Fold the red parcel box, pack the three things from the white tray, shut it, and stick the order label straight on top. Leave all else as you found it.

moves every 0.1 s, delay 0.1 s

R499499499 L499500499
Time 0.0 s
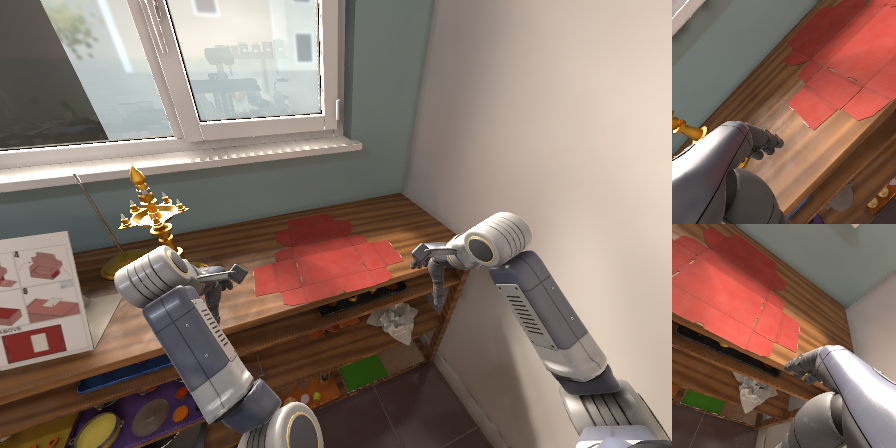C533 R552611352500600500486500599096t515488623i521606624m504606625r487607622l472604602e597610284 L434619342500600500514500401096t515512623i521394624m504394625r487393622l472396602e479616278 E491533

E505510
E516532
E528555
E533564
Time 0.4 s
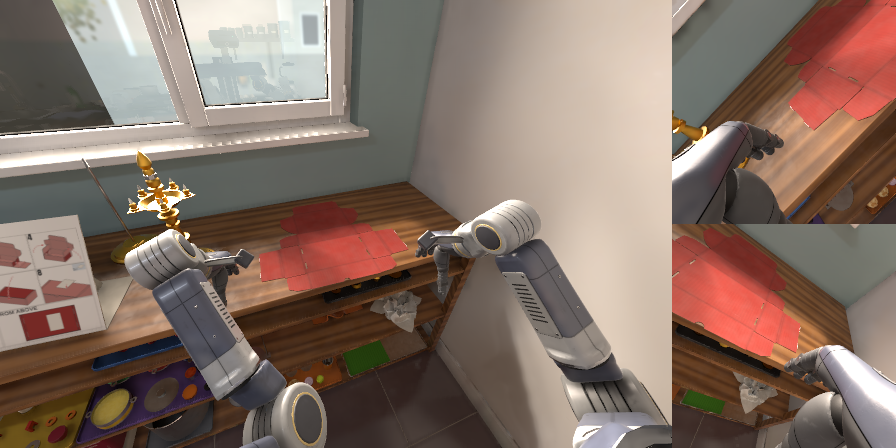C538 R556610350500600500490500599096t515488623i521606624m504606625r487607622l472604602e599609280 L438617345500600500510500401096t515512623i521394624m504394625r487393622l472396602e481614279 E494538

E527552
hold
hold
hold
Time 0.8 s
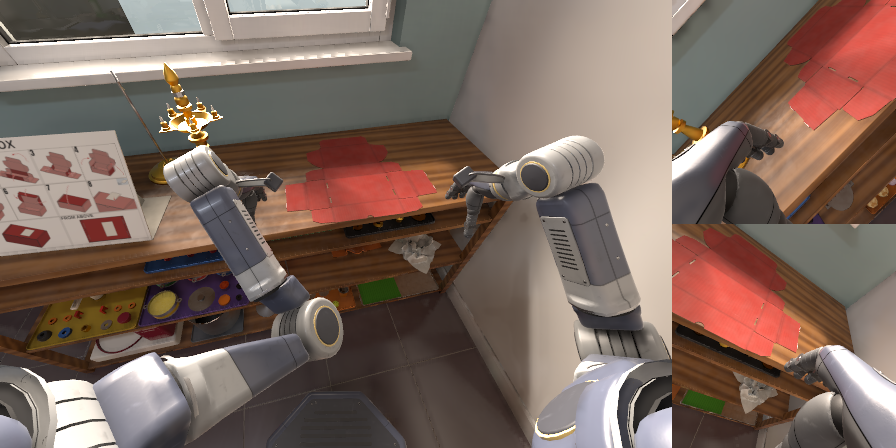C550 R570605345500600500501500600096t515488623i521606624m504606625r487607622l472604602e605604270 L452613352500600500499500400096t515512623i521394624m504394625r487393622l472396602e487610282 E500550

hold
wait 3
R499496499 L499496499
R499489499e500490501 L499489499e500490501
R499481499e500482500 L499482499e500482500
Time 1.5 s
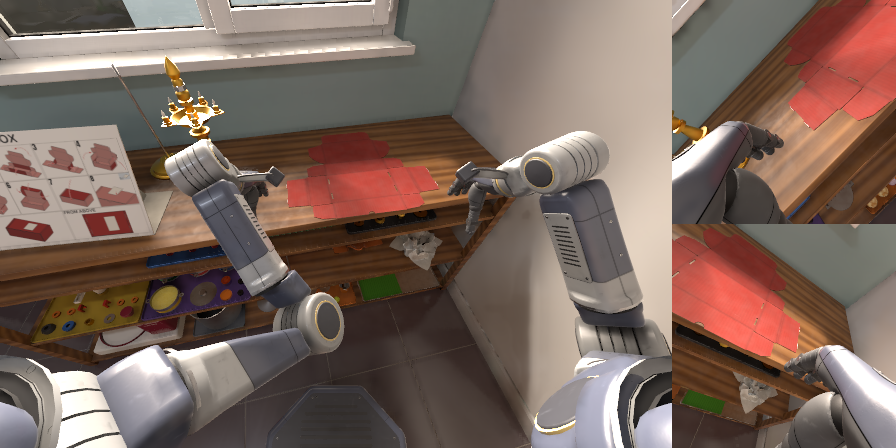C550 R570604344500600500501500600096t515488623i521606624m504606625r487607622l472604602e605602270 L452612353500600500499500400096t515512623i521394624m504394625r487393622l472396602e487608283 E500550

R499477498e500478500 L499477498e500478500
R499478498e500479501 L499478498e500479501
R499482499e499482500 L499482499e500481499
R499490499e499489499 L499490500e499488498
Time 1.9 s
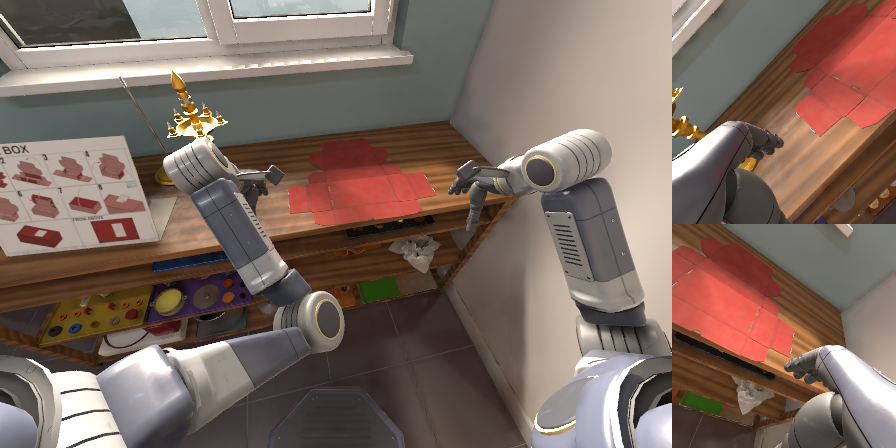C550 R570604344500600500501500600096t515488623i521606624m504606625r487607622l472604602e605603271 L452611353500600500499500400096t515512623i521394624m504394625r487393622l472396602e487609283 E500550

hold
R499499499
hold
hold
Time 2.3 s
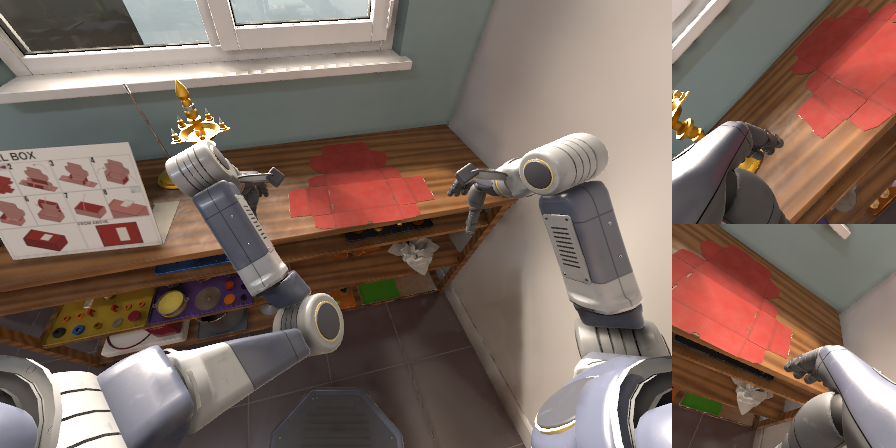C550 R570605344500600500501500600096t515488623i521606624m504606625r487607622l472604602e605604270 L452613353500600500499500400096t515512623i521394624m504394625r487393622l472396602e487610282 E500550

L499499498
B502498501
B509493503
B518486506
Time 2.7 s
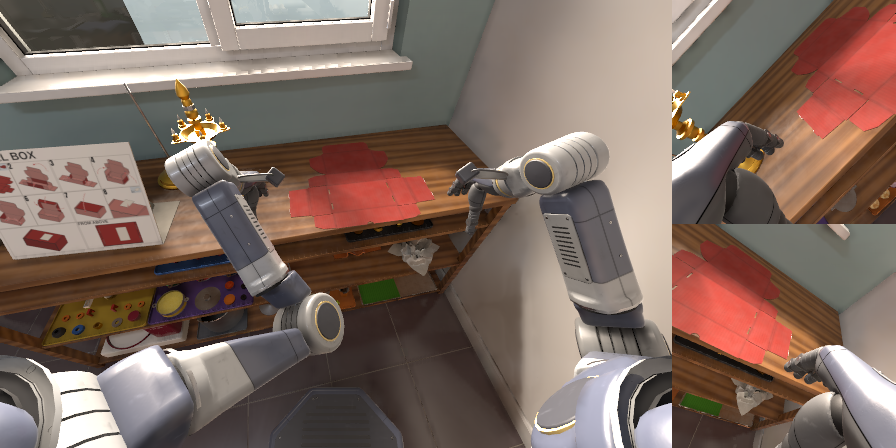C550 R570605345500600500501500600096t515488623i521606624m504606625r487607622l472604602e606604271 L453612353500600500499500400096t515512623i521394624m504394625r487393622l472396602e488610284 E500550

B527480510
B534474513
B540470514
B545466516
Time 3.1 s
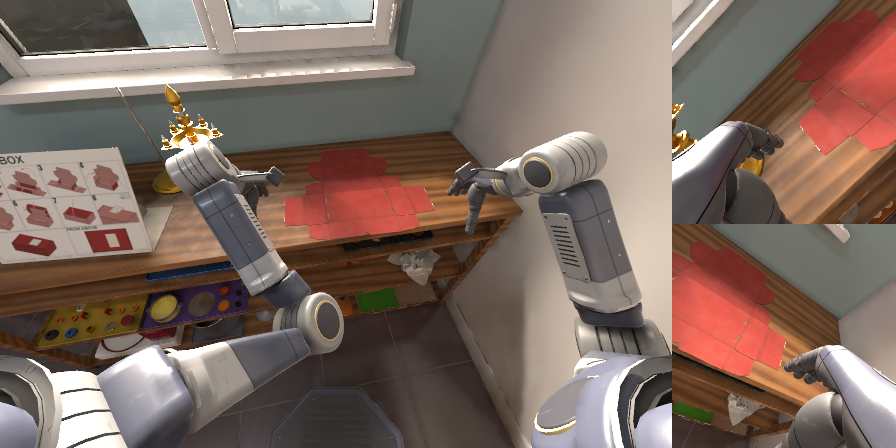C550 R570605345500600500501500600096t515488623i521606624m504606625r487607622l472604602e604604268 L452612353500600500499500400096t515512623i521394624m504394625r487393622l472396602e486610281 E500550

B549463518
B551462519
B552462518
B551462518
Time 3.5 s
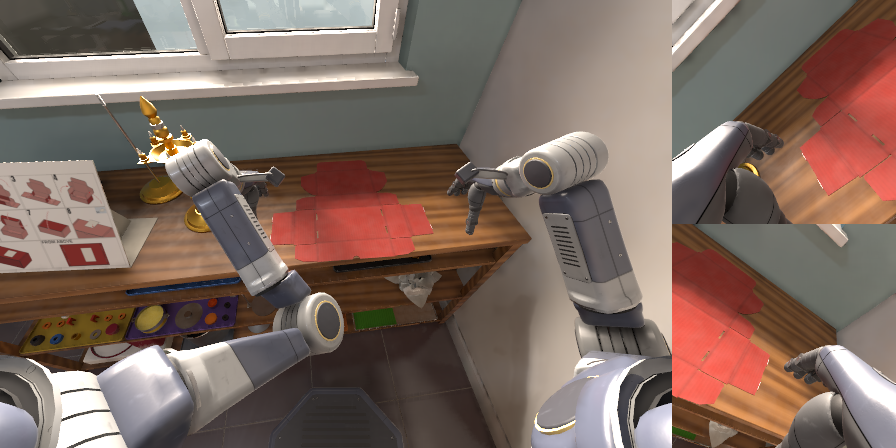C550 R570605344500600500501500600096t515488623i521606624m504606625r487607622l472604602e604604270 L452612353500600500499500400096t515512623i521394624m504394625r487393622l472396602e486610282 E500550

B548464518
B543467516
B537471513
B531476511
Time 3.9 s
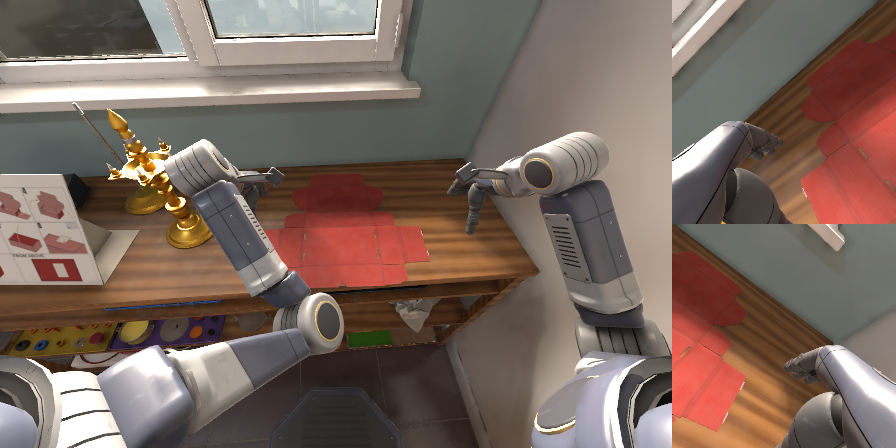C550 R570605344500600500501500600096t515488623i521606624m504606625r487607622l472604602e604604269 L452612352500600500499500400096t515512623i521394624m504394625r487393622l472396602e486609281 E500550

B523483509
B515489506
hold
hold
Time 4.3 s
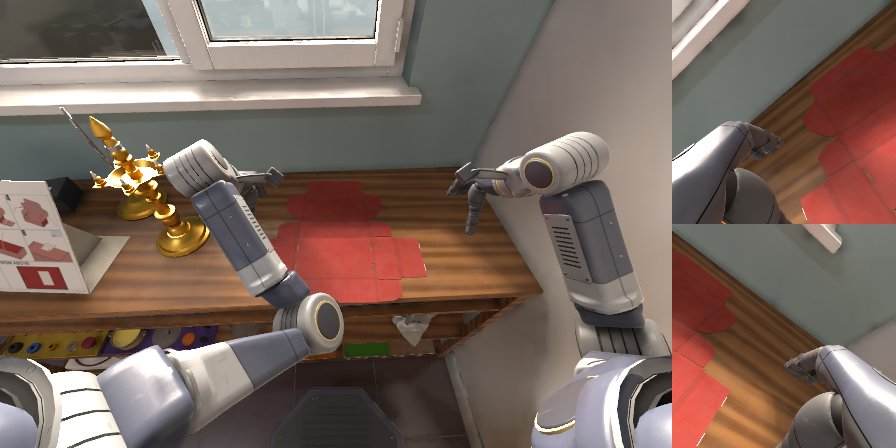C550 R570605343500600500501500600096t515488623i521606624m504606625r487607622l472604602e604604268 L452612352500600500499500400096t515512623i521394624m504394625r487393622l472396602e486610281 E500550

hold
hold
hold
hold
